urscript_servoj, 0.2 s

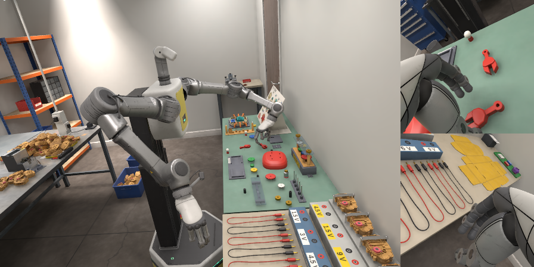R joints 68 133 -127 122 22 -34 117, 251 -740 168, 0 0 -100, 43 -90 0, 22, tips 15 31 134, 26 70 136, 7 70 135, -11 43 71. L joints 67 41 -86 56 -61 89 46, 585 194 50, 0 0 -100, 91 41 0, 58, tips 13 -14 134, 26 -88 135, 7 -88 135, -11 -43 71. Torso joints 767. Base. Camera 394 -1376 807, -13 91 -38, 99 8 -15
servoj([1.1803, 2.3135, -2.2183, 2.1209, 0.3828, -0.5894, 2.0339]) # right
rq_move(200) # right
set_thumb([0.015, 0.031, 0.134]) # right
set_index([0.026, 0.070, 0.136]) # right
set_middle([0.007, 0.070, 0.135]) # right
set_ring([-0.011, 0.043, 0.071]) # right
servoj([1.1610, 0.7110, -1.5000, 0.9775, -1.0587, 1.5601, 0.8012]) # left
rq_move(111) # left
set_thumb([0.013, -0.014, 0.134]) # left
set_index([0.026, -0.088, 0.135]) # left
set_middle([0.007, -0.088, 0.135]) # left
set_ring([-0.011, -0.043, 0.071]) # left
set_torso([0.767])
set_base([0.000, 0.000, 0.0000])

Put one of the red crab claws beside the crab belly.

servoj([1.1801, 2.3149, -2.2169, 2.1237, 0.3829, -0.5909, 2.0336]) # right
rq_move(199) # right
set_thumb([0.015, 0.032, 0.134]) # right
set_ring([-0.011, 0.044, 0.071]) # right
servoj([1.1708, 0.6840, -1.5074, 0.9529, -1.0661, 1.5763, 0.7777]) # left
set_thumb([0.012, -0.013, 0.134]) # left
set_ring([-0.010, -0.043, 0.071]) # left
set_base([0.000, 0.000, -0.0004])
